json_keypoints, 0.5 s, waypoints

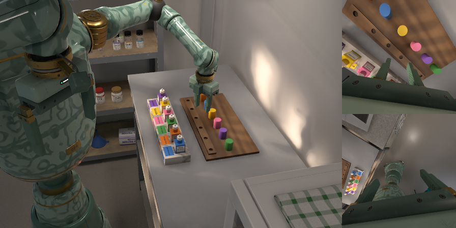R 408 -202 500, 0 0 -100, 0 -100 0, 110. L 330 499 112, 0 -1 -100, 98 -22 0, 44. Base. Camera 822 -502 879, -44 68 -59, 84 54 0
{"right": {"points": [408.1, -201.8, 619.9, 408.0, -136.9, 499.9, 408.1, -266.9, 500.0]}, "left": {"points": [331.0, 500.9, 232.3, 361.7, 492.4, 112.2, 299.2, 506.4, 112.3]}, "base": [0.0, 0.0, 0.000]}

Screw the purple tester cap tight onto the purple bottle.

{"right": {"points": [408.6, -202.1, 619.6, 408.5, -137.1, 499.6, 408.5, -267.1, 499.6]}, "left": {"points": [436.2, 484.1, 188.4, 468.5, 482.2, 68.5, 404.5, 484.8, 68.3]}, "base": [0.0, -0.1, 0.000]}
